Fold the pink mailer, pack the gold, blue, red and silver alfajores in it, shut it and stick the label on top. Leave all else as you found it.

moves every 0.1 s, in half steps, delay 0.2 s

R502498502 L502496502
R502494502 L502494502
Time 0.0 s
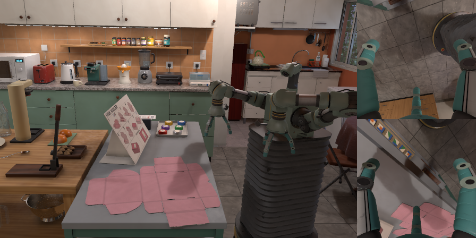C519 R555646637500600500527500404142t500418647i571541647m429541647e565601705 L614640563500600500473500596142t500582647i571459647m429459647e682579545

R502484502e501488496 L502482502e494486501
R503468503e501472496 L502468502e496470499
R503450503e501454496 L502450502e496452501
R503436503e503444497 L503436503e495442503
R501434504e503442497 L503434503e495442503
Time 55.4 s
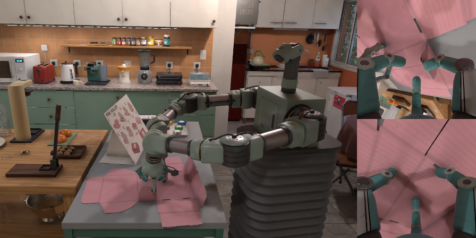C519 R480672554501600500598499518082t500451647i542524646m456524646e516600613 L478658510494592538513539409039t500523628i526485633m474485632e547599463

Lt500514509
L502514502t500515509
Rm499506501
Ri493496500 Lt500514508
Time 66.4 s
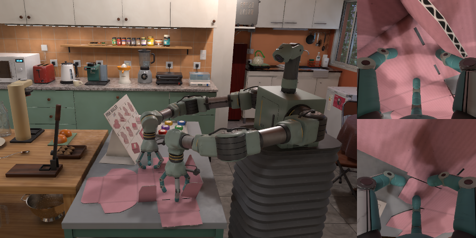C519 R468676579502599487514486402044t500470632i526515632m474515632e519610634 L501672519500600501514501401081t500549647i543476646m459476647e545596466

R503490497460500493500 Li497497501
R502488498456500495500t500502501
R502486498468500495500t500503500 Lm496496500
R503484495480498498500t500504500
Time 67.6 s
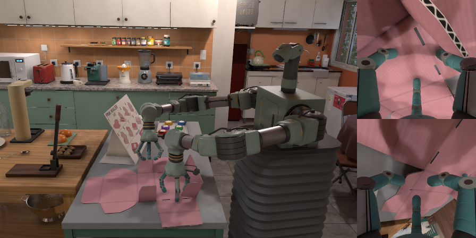C519 R469664575505592462513461409045t500468633i526515632m474515632e521610641 L501673519500600501514501401081t500549646i543477646m458477646e545596466

R515496419t500500502 Li497495502m496494502
R515508421t500497504
R514518425t500494506
R509518428t500494504 Lt500501500m495495501
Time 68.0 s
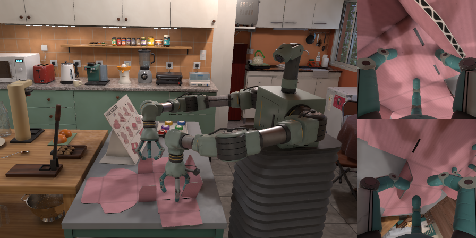C519 R470658564505592461514461409038t500478627i526515632m474515632e518607635 L501672519500600501514501401081t500548646i542476647m458476646e545596467

R511524433t500495502
R509534439500500500500
R509542451t500498500 Li497496501
R507544460 Lt500502500
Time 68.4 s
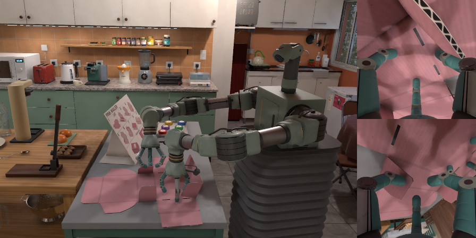C519 R473662550505592461514461409044t500470634i526515632m474515632e517609626 L501672519500600501514501401081t500548647i542475647m458476647e545596466

R504538474
R501528484
R501518494
R500504500t500501499
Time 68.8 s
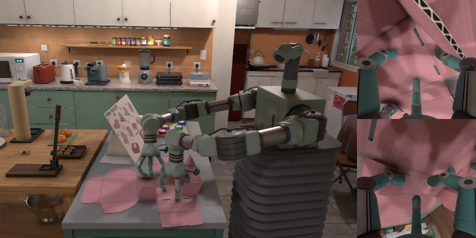C519 R474669544506592461513461409045t500468634i526515632m474515632e518613619 L501672519500600501514501401081t500548646i542475647m458476647e545596466

R499478512
R496454528
R494442548 Lt500502501
R492444564 Lm494495501
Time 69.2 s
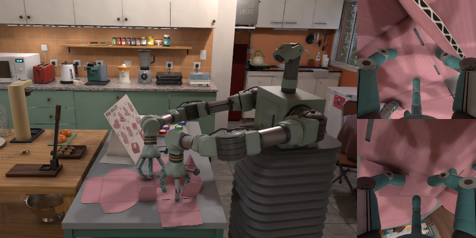C519 R474669544505592461513461409044t500469633i526515632m474515632e518614618 L501672519500600502514502401081t500548646i542475647m458476647e545596466

R490458574 Lm494495500
R490470576 Li497496500
R492484556
hold
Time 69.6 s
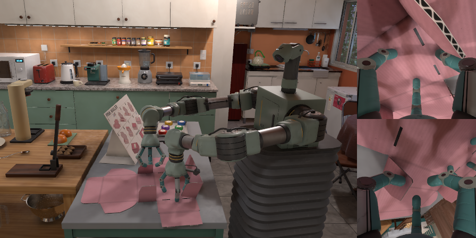C519 R472660554505592461513461409044t500469633i526515632m474515632e517609627 L501672519500600501514501401081t500548647i542476647m458476647e545596467

Lt500502500
Li497496501
hold
hold
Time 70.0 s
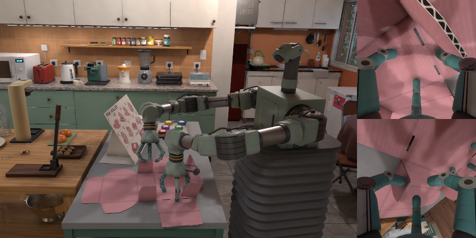C519 R471659560505592461513461409044t500469633i526515632m474515632e518608632 L501672519500600500514500401082t500548647i542475646m457475646e545596467

R497506503511500504500t500503500i496497500m504498500 Lt500503500
R492512509522500511500 Lm496496501
R492514509532500515500t500504500m504498500
R496514507533502517500t500505500i496498500m504498500 Li497496502
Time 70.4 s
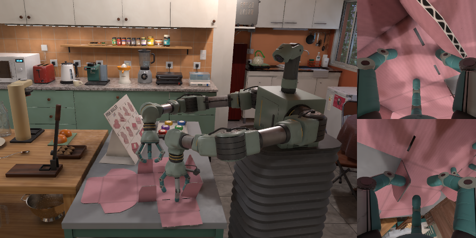C519 R471660560504593464514464408041t500471633i524514632m476514632e518608632 L501673519500600501514501401082t500549646i542476646m457475646e545596467

R499510506533502517500i496498500m504498500
R501508506533502517500t500504500i496498500m504497500
R499506506533504517500t500503500i496498500m504497500 Lm496496502
R499504506529504517500t500503500i496498500m504497500 Lt500502501
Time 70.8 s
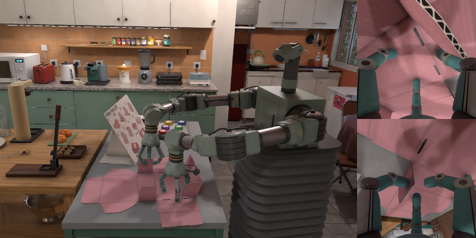C519 R470662562495598482516483403031t500476633i520511632m480512632e517604628 L501672519500600501514501401082t500549646i542476646m457475646e545596467

R501502506519504514500t500504500i496498500m504498500
R500500508510502512500t500504500i496498500m504498500
R500500510t500504500i496498500m504498500
R498500510t500504500i496497500m504498500
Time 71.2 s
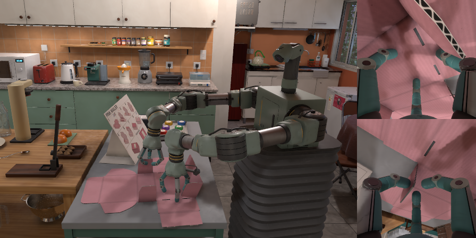C519 R469663563485599497515499401021t500480633i516509632m485509632e516600624 L501672519500600501514501401082t500549647i542476647m458475647e545596466

R498500508t500504500i496497500m504498500 Lt500501500
Rt500505500i496497500m504498500
R499500504t500505500i496498500m504497500
Rt500505500i496498500m504497500 Lm496497500
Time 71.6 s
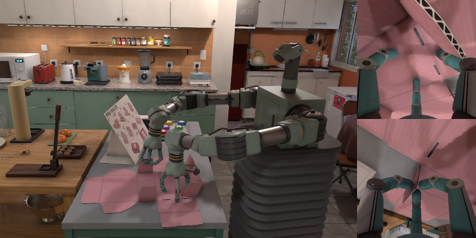C519 R469663565483598498514500401012t500484633i512507633m489507633e516600626 L501672519500600501514501401082t500549647i542476647m458475647e545596466

Rt500505500i495498500m504497500
R502500502t500499500i495497500m500500499
R507498504t500504497i496497496m504497496 Lt500501500
R514496503t500510492i489492488m513492488 Lt500499500i497495501
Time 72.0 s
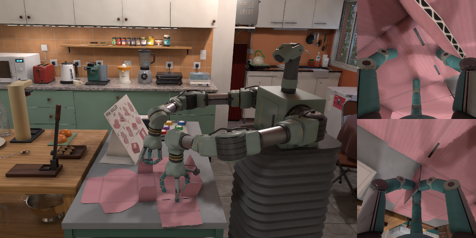C519 R469663565483598497514500401003t500489634i507505633m493505634e516600626 L501672519500600501514501401082t500549647i542476647m457475647e545596466

R521496505t500517487i482489480m520488481 Lt500499500m497497501
R528494504t500518486i480488478m521487479
R534494505 Li497496500
R540496507
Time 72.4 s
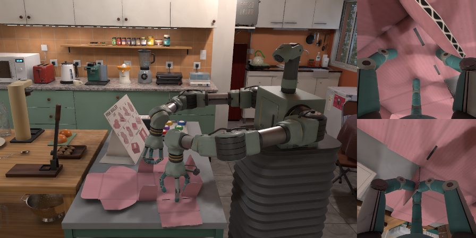C519 R471663565483598497514500401000t500490632i505504632m494505631e516600628 L501672519500600501514501401082t500549647i543476647m458475646e545596467

R544502505i481487479e506512522
R548508506 Lm494501501
R551514503 Li495496501m494501501
R551524503m521487479 Lm493501501
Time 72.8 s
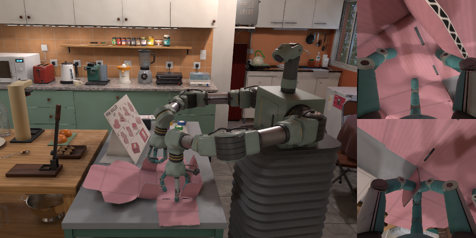C519 R476663567482598497514500401000t500490632i505505632m494505632e517600631 L501672520500600501513501401082t500549646i544475646m461472646e545596467

R546532504 Lm493502501
R542540503501498496500 Li495497501m492502501
R536544504t500516488 Li495497501m492503501
R528548504 Lm492504501
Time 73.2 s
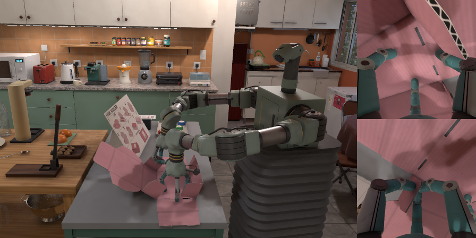C519 R483664568481598497514500401001t500490631i504506632m494505632e518602635 L501672520500600501513501401082t500549646i543475646m460472646e545596467

R520546504 Lm493505501
R512544503 Lt500501501m493505501
R506536501
R502530498 Lm495504501
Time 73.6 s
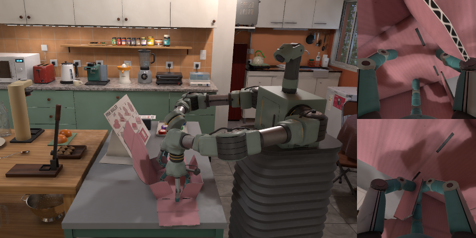C519 R488669568482598497514500401001t500490631i505506632m494505632e519605636 L501672520500600501513501401082t500549646i541475646m457474647e545596467

R500526498 Li498497502m496504501
R498528498 Lm497504501
R498532498 Li499497502
R498534500 L501520494t500499500
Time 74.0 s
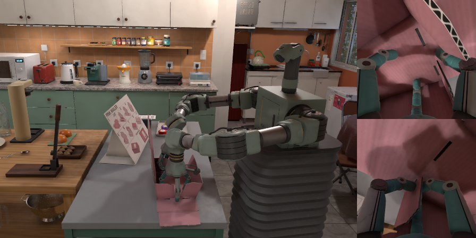C519 R489673568482598497514500401000t500490631i505506632m494505632e519608637 L501672520500600501513501401082t500549647i540475646m455475647e545596467

R498534500 L501508494i500497501m499503500
R498540500 L501494494i501498501
R498542500 L501474494i502498501m500503500
R500540500 L500458498m501502500
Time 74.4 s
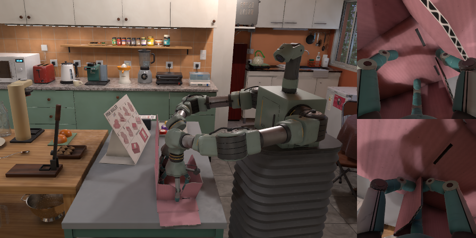C519 R489675568482598497514499401001t500490630i505506632m494505631e519610637 L501672520500600501513501401082t500549647i539475647m454476647e545596467

L500458500i502501500m503498500
Li501502499m503497500
Li501502499
hold
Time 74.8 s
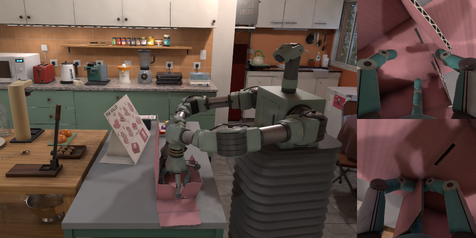C519 R489676568482598497514499401001t500490630i505505631m494505631e520611637 L501667519500600500514500401082t500549647i541474648m456478647e545593466

R502532500
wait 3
L498500498
hold
hold
L501476486502502500500t500492495i493505495m507504496
L504452472506502501500t500488491i490506491m510506492
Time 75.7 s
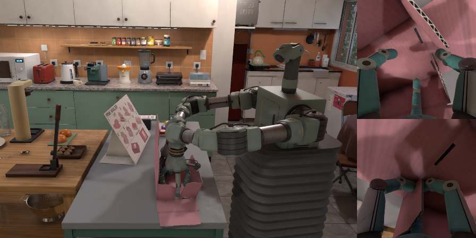C519 R489676568482598497514499401001t500490630i505505631m494505631e520611637 L501667519500600500514500401082t500549647i542475647m457475647e545592466

L507430460508504502500t500488490i490506490m511506491
L507428457508504500500t500489490i492505492m510505491
L508434453508504500500t500490497i493504498m508504498
L507446448508504500500t500503503i498501497m501501497
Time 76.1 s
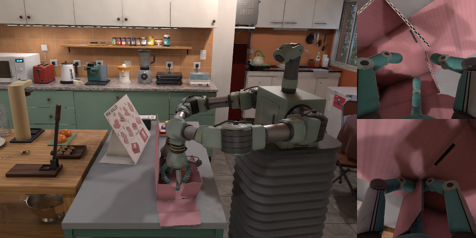C519 R489676568482598497514499401001t500490630i505505631m494505631e520611637 L502659515499600503513503401057t500536638i531482638m468482639e547589462

L507472432508502500500t500503500i498501496m502501496
L506496417508500500500t500503498m500500496
L506516405508500500500t500498495i499501498m501501497
L507524401508500500500t500497497
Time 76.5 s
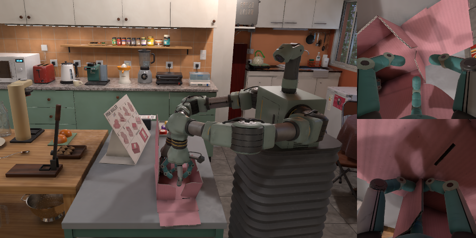C519 R489676568482598497514499401001t500490630i505505631m494505631e520611637 L503651506499600508511508401048t500534637i527484633m473484634e553584454

L505524401506500501500t500496499i495503498m506504497
L507526403506500501500t500491498i487507493m513508493
L506542417t500500501i499500500m501500500
L504560433500500500500t500501499i504497502m496497502
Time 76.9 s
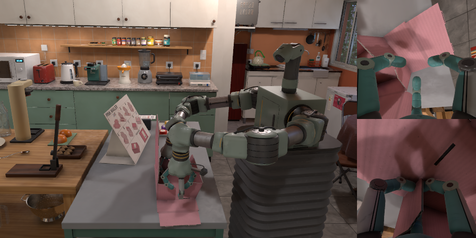C519 R489676568482598497514499401001t500490630i505505631m494505631e520611637 L504654491499599512511512401044t500531633i526485632m474485632e562587444

L503574447t500503500
L503576456496500499500
L503554468m498499501
L501528484
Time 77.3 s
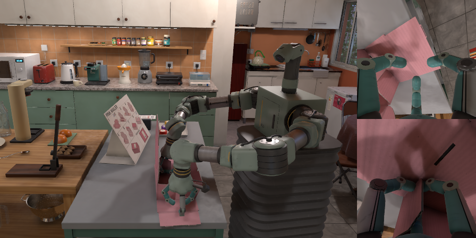C519 R489676568482598497514499401001t500490630i505505631m494505631e520611637 L506664478498599513511513401042t500530632i525485632m475486632e567592439

hold
hold
hold
hold
hold
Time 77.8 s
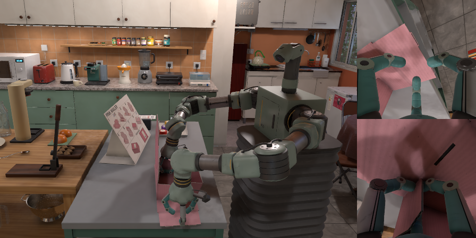C519 R489676568482598497514499401000t500490630i505505631m494505631e520611637 L506670475498599512511512401044t500530632i526485632m474485633e568596438

L499498504
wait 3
L498514500516500501500
L498530498530500502500
L499542496540500503500
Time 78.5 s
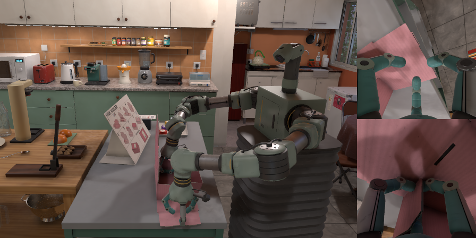C519 R489676568482598497514499401000t500490630i505505631m494505631e520611637 L506670475498599512511512401044t500530632i526485632m474485633e568596438

L498542498538500504500
L498530508530500504500
L499516516520500502500
L497504522512500503500
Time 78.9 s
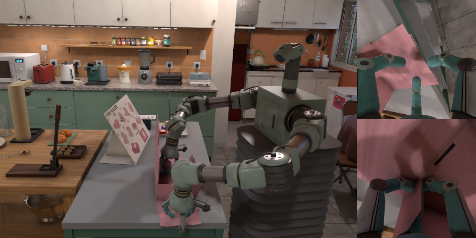C519 R489676568482598497514499401000t500490630i505505631m494505631e520611637 L506675475497595530510530405044t500530632i526485632m474485633e572603435

L498498520
L497490516
L497478512t500501500i500501500m501500500
L498460508t500499500i497502499m504502499e498472498
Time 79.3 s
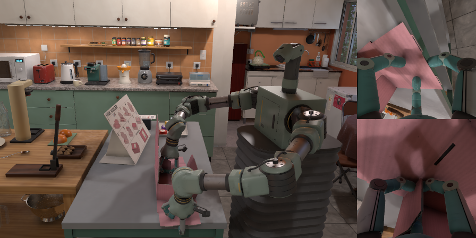C519 R489676568482598497514499401000t500490630i505505631m494505631e520611637 L506677478495592539510539408045t500531633i526485632m474485632e573606435

L499444504t500496498i494504497m506504497
L499440506506500499500i494504497m506504497
L497444512514500501500t500499500i503499501m497498501
L498454518520500500500t500502501
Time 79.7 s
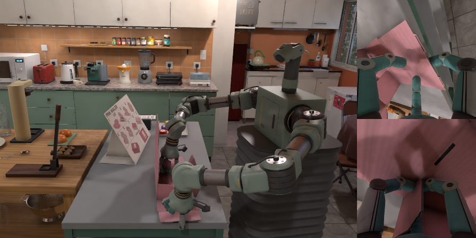C519 R489676568482598497514499401001t500490630i505505631m494505631e520611637 L505672479495592539510539409040t500530633i524486631m477487631e573603435

L497462524520500500500
L496476528516500501500t500501500i502498501
L495490534514500501500
L496508536
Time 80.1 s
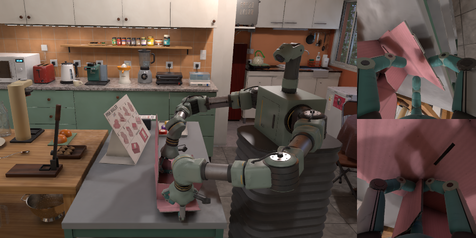C519 R489676568482598497514499401001t500490630i505505631m494505631e520611637 L505664481495589546510546412042t500530633i525486632m476486632e574601434

L496522538
R502526502 L496532538
R502520502 L494530538t500498499
R502512502 L494498536
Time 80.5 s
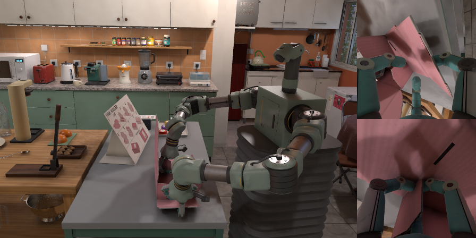C519 R489676568482598497514499401001t500489630i505505631m494505631e520611637 L505663487494585552510553416045t500532633i526485632m474485632e574603434

R502506502 L496456538
R502500502 L495424552492500500500t500497499
R503496503 L495412571484500499500
R503496503t500517488 L493420589472500498500t500496499
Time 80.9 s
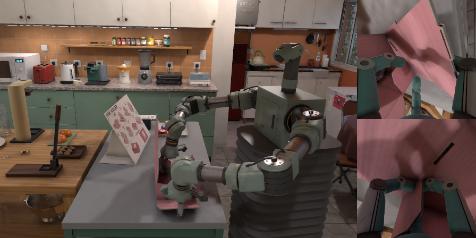C519 R489676568483598497514500401000t500490631i505505631m494505631e519610636 L504665492494585553510553416045t500532633i526485632m474485632e572604436

L493432599466500497500
L493452607462500496500
R502498500 L492470605462500496500
L494486595468500497500t500499500
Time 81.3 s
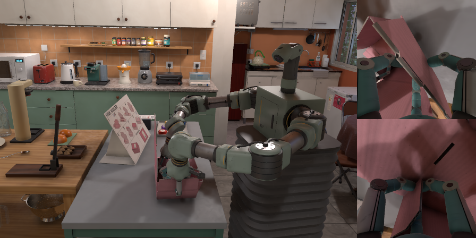C519 R489676568483599497514500401000t500490631i505505632m494505632e519610637 L502652505496591542510542410044t500530632i526485632m474485632e564594442

L494490574478502499500
L502470527500506502500
L506444481519512506500
R505500497 L514436436535518510500
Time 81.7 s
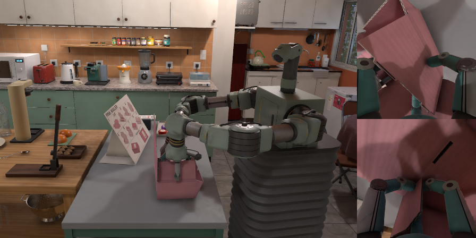C519 R488675568483599497514500401000t500490631i505505632m494505632e519610637 L501649520498597524511524403044t500531633i526485632m474485632e552586456

L518446408538524514500
L524472391537528516500
L527492385533532519500
L536508383524534522500
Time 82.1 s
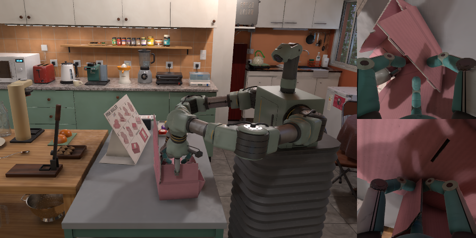C519 R489675568483599497514500401000t500490632i505505632m494505632e519610637 L502640514496593537501537407043t500529633i526485632m474485632e559586447

L545516385513538523500t500501500
L561518390505540524500
L568514402499540522500
L556510432499528516500
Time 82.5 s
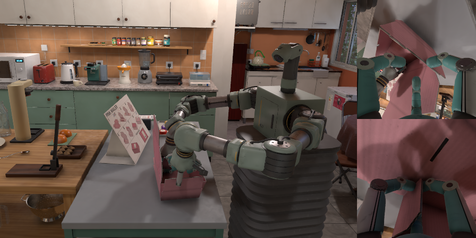C519 R489675568483599497514500401000t500490632i505505632m494505632e519610637 L507640495494585552479550416043t500529632i526485632m474485632e574592433

hold
hold
hold
hold
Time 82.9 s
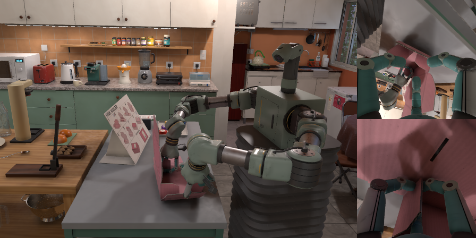C519 R489675568483599497515500401000t500490632i505505632m494505632e519610637 L516642481494585553459546421044t500530633i526485632m474485632e586593426

hold
hold
L504496501
hold
hold
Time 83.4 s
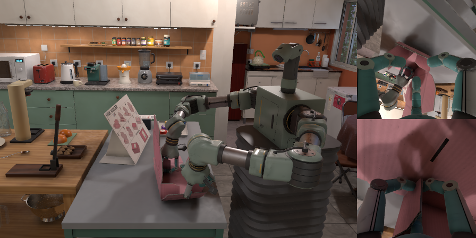C519 R489675568483599497515500401000t500490632i505505632m495505632e519610637 L516643481494585553459546422044t500530633i526485632m474485632e586593426

L503496503
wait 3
L521504486502496500500t500504503i507496507m493496507
L541512470504492501500t500510511i511494513m489494513
L559520455506488501500t500517513i511494511m489494511
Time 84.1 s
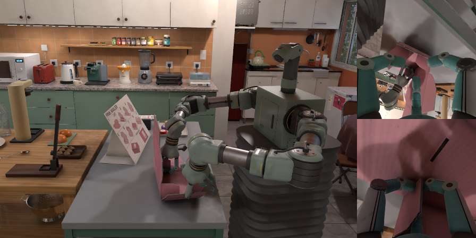C519 R489675568483599497515500401000t500490632i505505632m495505632e519610637 L516642481494585553459546422044t500530633i526485632m474485632e586593426

L561524454508488502500i510494508m490494508
L548534457512492503500
L531546462514496503500t500504502
L517558471516498503500t500501500
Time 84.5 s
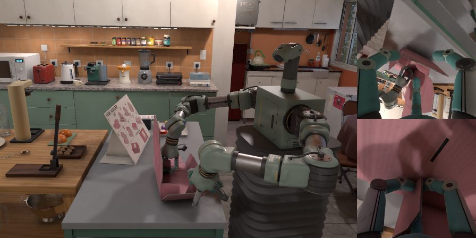C519 R489675568483599497515500401000t500490632i505505632m495505632e519610637 L524645475491583555463548421073t500545645i538478645m462478645e597595422

L508564481516500503500t500501500
L505562495516500503500
L504554509514500503500
L503538523510500502500e491516504
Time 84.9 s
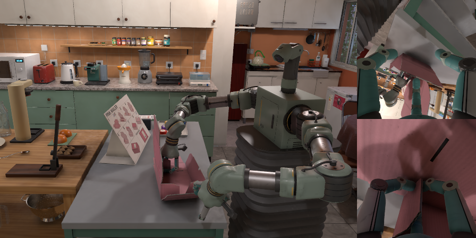C519 R489675568483599497515500401000t500490632i505505632m495505632e519610637 L528654470488578562463554425080t500548647i542476647m458476647e604599420

L501520533
L499494541
L496472546
L492454556502500500500
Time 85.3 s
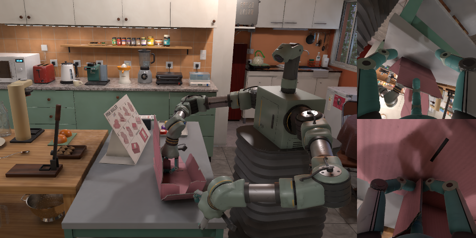C519 R489675568483599497515500401000t500490632i505505632m495505632e519610637 L528662472488573567462559428080t500548647i542476647m458476647e603603420

L489446567506500501500
L489448577508500502500
R502502502 L488456583510500502500
R502510502 L489466588507500506500
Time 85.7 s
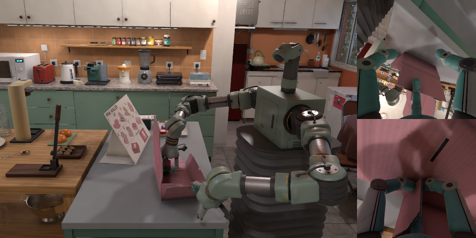C519 R489675568483599497515500401000t500490632i505505632m495505632e519610637 L527656481487573568462560429080t500548647i542476647m458476647e601602421

R502518502 L493478589501500513500
R502526502 L501488580497500522500
R502532502 L506496569496500528500
L505498544497500524500
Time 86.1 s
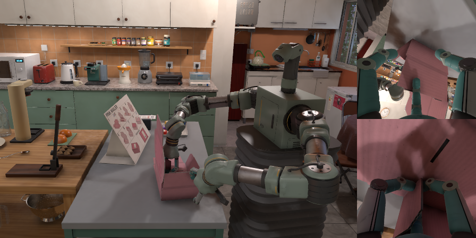C519 R489676568483598497514500401000t500490631i505505632m494505632e520610637 L525650495485570570461561431080t500548647i542476647m459476647e596602422

R502532502
L498498508
Lm499498500
hold
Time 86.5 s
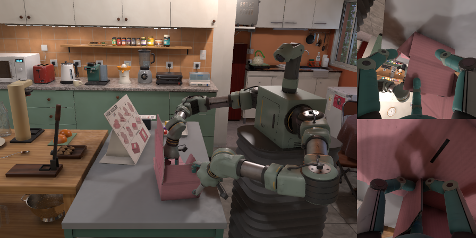C519 R489676568482598497514499401000t500490631i505505631m494505631e520611637 L525650503476569569453554430080t500548647i542476647m459477647e596603423

hold
L500510520497500512500
L502520537495500523500m498497500
L505530550492500535500
L507530555492500535500
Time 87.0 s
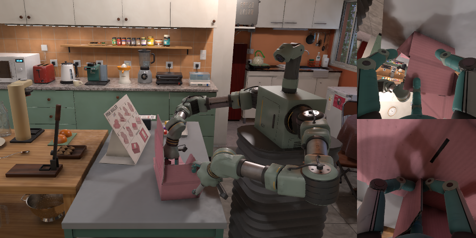C519 R489676568482598497514499401000t500489631i505504631m494504631e520611636 L525650504475568569452553430080t500548647i542476647m459477647e596603423

L503530562494502525500e477522511
L497522561m499497500e464518517
L495516550m500495500e464514517
L491510533e470510514
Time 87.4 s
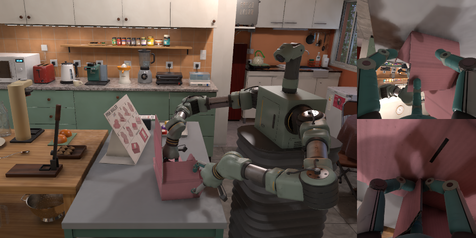C519 R489676568482598497514499401000t500489631i505504631m494504631e520611636 L526655511462565566443540428080t500548647i542476647m457478646e596607423

L480506516500500492500m501495501e468498514
L467502503502500482500e464494515
L460500497501500478500m502498501e459492518
L458498495500500480500m502501501e461494518
